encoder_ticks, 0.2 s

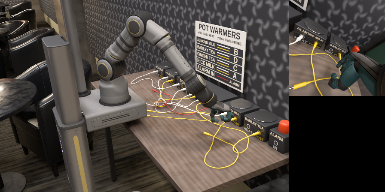R joints 60 35 4 106 -111 -21 90, 391 -353 904, 5 9 -99, 89 -46 1, 11, tips 14 23 90, 14 56 92, 6 37 62. Torso joints 593. Base. Camera -292 -1229 1513, 34 85 -40, 91 -40 -7
2731,2446,2098,3254,781,1811,3074,11,14,23,90,14,56,92,6,37,62,593,0,0,2048

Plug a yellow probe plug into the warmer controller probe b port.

2742,2473,2089,3204,676,1666,3006,11,14,23,90,14,56,93,5,37,62,592,0,0,2048
